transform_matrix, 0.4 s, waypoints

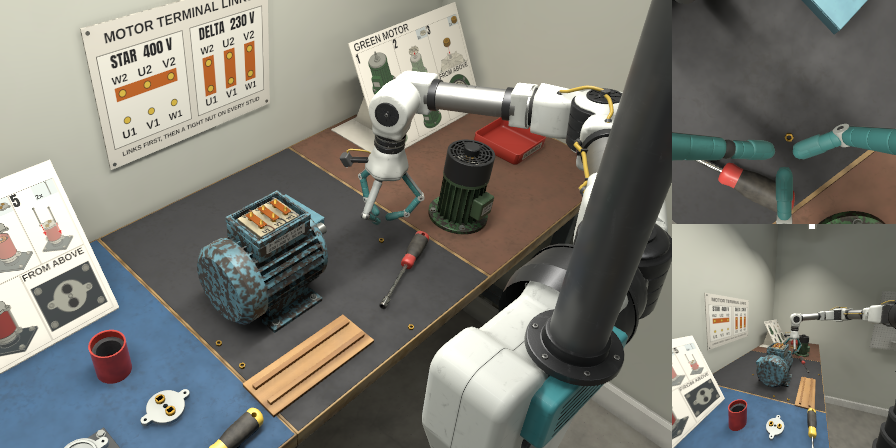R 554 -371 48, -1 1 -100, 33 -94 -1, 19, tips 0 -16 167, 14 8 167, -14 8 167. Base. Camera -134 443 947, 54 -54 -65, -67 -74 5
matrix: 0.945 0.327 -0.007 0.554 0.327 -0.945 0.006 -0.371 -0.005 -0.008 -1.000 0.048; gripper: 0.019; thumb: 0.000 -0.016 0.167; index: 0.014 0.008 0.167; middle: -0.014 0.008 0.167
base: 0.000 0.000 0.000

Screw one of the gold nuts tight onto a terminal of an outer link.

matrix: 0.942 0.335 0.001 0.553 0.335 -0.942 -0.001 -0.382 0.000 0.001 -1.000 0.014
